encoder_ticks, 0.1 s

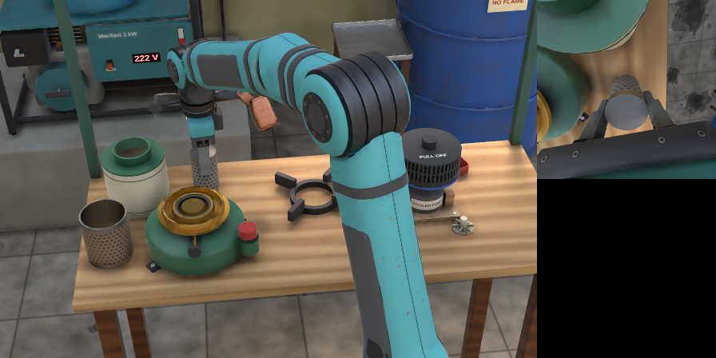R joints -4 15 100 0 65 110, 777 45 786, 0 0 -100, 96 -29 0, 53. Camera -519 509 1799, 71 -34 -62, -45 -89 -4
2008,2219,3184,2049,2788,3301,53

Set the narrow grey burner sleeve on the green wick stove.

2007,2210,3167,2049,2814,3282,43
